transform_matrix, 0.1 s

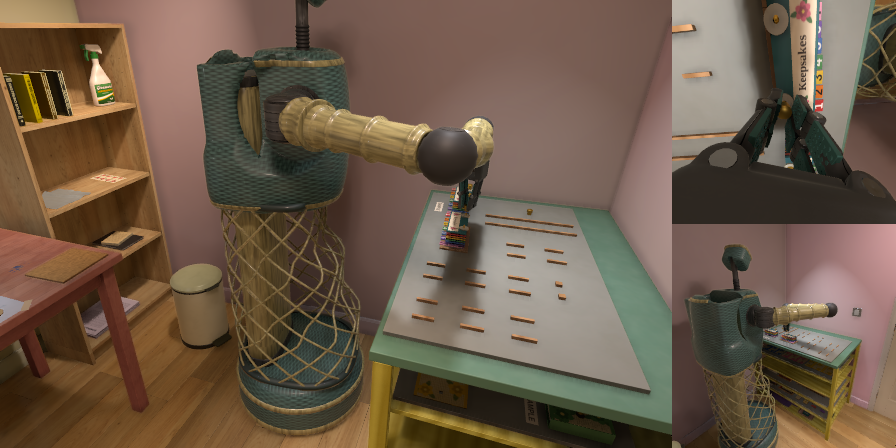R 603 -43 122, 0 0 -100, -89 46 0, 16. Base. Camera 470 -1342 632, -20 88 -43, 97 23 0
matrix: -0.461 -0.887 0.003 0.603 -0.887 0.461 0.004 -0.043 -0.005 -0.001 -1.000 0.122; gripper: 0.016
base: 0.000 0.000 0.000

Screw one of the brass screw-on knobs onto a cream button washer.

matrix: -0.461 -0.887 0.003 0.603 -0.887 0.461 0.004 -0.042 -0.004 -0.001 -1.000 0.118; gripper: 0.009
